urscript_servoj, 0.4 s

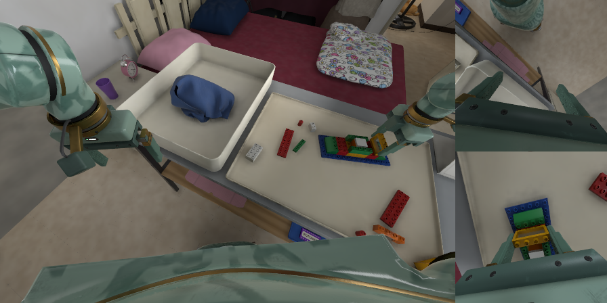R joints -30 112 4 94 124 -60 -54, 424 -530 59, 0 0 -100, -97 23 0, 63. L joints 96 53 -76 138 137 -122 127, 357 193 195, 0 0 -100, 0 100 0, 110. Torso joints 254. Base. Camera 169 -5 512, 51 -4 -86, -8 -100 0
servoj([-0.5301, 1.9555, 0.0784, 1.6391, 2.1616, -1.0421, -0.9362]) # right
rq_move(109) # right
servoj([1.6678, 0.9216, -1.3306, 2.4014, 2.3864, -2.1372, 2.2173]) # left
rq_move(0) # left
set_torso([0.254])
set_base([0.000, 0.000, 0.0000])

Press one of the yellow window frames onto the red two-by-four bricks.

servoj([-0.6019, 1.9558, 0.1149, 1.6184, 2.1511, -1.0028, -0.9566]) # right
rq_move(131) # right
servoj([1.6707, 0.9139, -1.3334, 2.3950, 2.3885, -2.1394, 2.2201]) # left
